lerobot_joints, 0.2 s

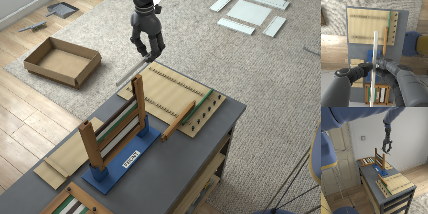R joints 106 26 -115 102 -68 11 -8, 764 -43 413, 0 0 -100, -99 13 1, 3, tips 0 -14 176, 15 11 178, -15 11 178. Torso joints 921. Base. Camera 262 712 1189, 33 -55 -76, -87 -49 -2
{"j1.pos": 105.8, "j2.pos": 26.0, "j3.pos": -114.6, "j4.pos": 101.9, "j5.pos": -68.3, "j6.pos": 10.8, "j7.pos": -7.7, "grip.pos": 2, "thumb_x.pos": 0.0, "thumb_y.pos": -13.9, "thumb_z.pos": 176.0, "index_x.pos": 15.2, "index_y.pos": 11.4, "index_z.pos": 177.8, "middle_x.pos": -15.2, "middle_y.pos": 11.4, "middle_z.pos": 178.2, "t1.pos": 920.8, "forward.pos": 0.0, "left.pos": 0.0, "turn_left.pos": 0.0}

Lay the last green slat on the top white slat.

{"j1.pos": 104.9, "j2.pos": 21.0, "j3.pos": -113.4, "j4.pos": 99.0, "j5.pos": -68.0, "j6.pos": 11.2, "j7.pos": -5.2, "grip.pos": 0, "thumb_x.pos": 0.0, "thumb_y.pos": 8.8, "thumb_z.pos": 164.6, "index_x.pos": 15.2, "index_y.pos": -5.2, "index_z.pos": 170.3, "middle_x.pos": -15.2, "middle_y.pos": -6.9, "middle_z.pos": 170.3, "t1.pos": 920.7, "forward.pos": 0.1, "left.pos": 0.0, "turn_left.pos": 0.0}
